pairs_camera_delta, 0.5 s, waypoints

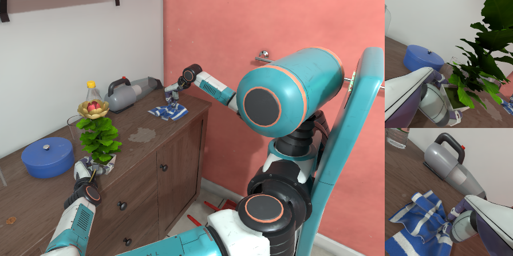R -106 -117 1297, -5 83 56, -84 -34 42, 0, tips 16 41 122, 21 53 120, 4 49 123, -12 47 120, -27 49 106. L -317 120 891, 36 -18 92, 91 29 -30, 54, tips 16 -10 123, 21 -81 123, 5 -77 124, -12 -73 120, -28 -74 108. Camera 659, 6 -83 -56

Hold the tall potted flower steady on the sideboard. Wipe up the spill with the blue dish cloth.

R: position x=+0 y=+0 z=+0 grip=+33 thumb thumb_x=-2 thumb_y=-17 thumb_z=+0 index index_x=+0 index_y=+19 index_z=+3 middle middle_x=+0 middle_y=+22 middle_z=+0 ring ring_x=+0 ring_y=+23 ring_z=+0 little little_x=-1 little_y=+22 little_z=+2 | L: position x=+0 y=+0 z=+0 grip=+5 thumb thumb_x=+0 thumb_y=+3 thumb_z=+0 index index_x=+0 index_y=-2 index_z=+0 middle middle_x=+0 middle_y=-2 middle_z=+0 ring ring_x=+0 ring_y=-2 ring_z=+0 little little_x=+0 little_y=-2 little_z=+0
